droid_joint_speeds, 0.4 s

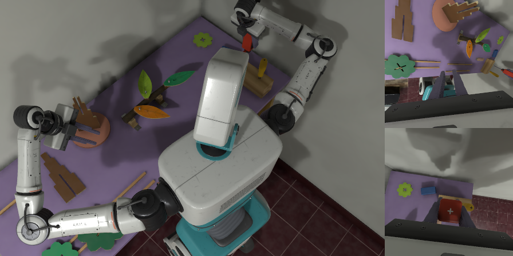R joints 111 74 -99 100 -102 106 -78, 437 -504 235, 5 -33 -94, -98 -18 1, 42. L joints 76 62 -44 104 -61 107 -99, 385 241 312, -10 -50 -86, 52 -76 39, 24. Torso joints 383. Base. Camera -269 353 1422, 38 -31 -87, -60 -80 2

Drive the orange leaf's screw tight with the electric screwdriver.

[0.05, -0.38, 0.05, 0.19, 0.28, -0.02, 0.03, 0.75, 0.00, 0.00, 0.00, 0.00, 0.00, 0.00, 0.00, 0.81, 0.000, 0.000, 0.000, 0.000]
